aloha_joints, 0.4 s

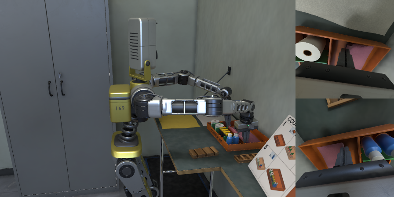R joints 93 18 -109 56 -77 68 -57, 603 -124 35, 12 10 -99, -99 -5 -13, 2. L joints 93 15 -108 58 -80 69 -45, 592 88 34, 13 -8 -99, 99 5 12, 2. Torso joints 438. Base. Camera -30 -1273 674, 8 95 -31, 100 -9 -1
[1.621, 0.254, -1.879, 1.014, -1.393, 1.196, -0.785, 0.02, 1.629, 0.307, -1.905, 0.976, -1.337, 1.187, -0.993, 0.02, 0.438, 0.000, 0.000, 0.000]

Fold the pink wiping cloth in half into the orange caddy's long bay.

[1.610, 0.250, -1.877, 1.008, -1.378, 1.218, -0.790, 0.00, 1.622, 0.309, -1.905, 0.980, -1.326, 1.210, -0.994, 0.00, 0.438, 0.000, 0.000, 0.000]
